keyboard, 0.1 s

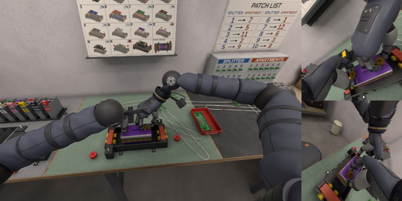R -12 420 348, 1 100 0, -93 1 -37, 21, tips 15 29 124, 24 66 125, 6 65 125, -10 40 66, -21 39 59. L -113 421 336, 1 100 0, 21 0 -98, 20, tips 15 -30 125, 24 -64 126, 6 -66 126, -10 -40 66, -22 -39 59. Base. Head -20 39. Camera 519, 0 62 78, 100 0 0

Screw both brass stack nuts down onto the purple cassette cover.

R> q1 x3 thumb 1 2 0 L> x3 thumb 0 -2 -1 middle 0 1 -1
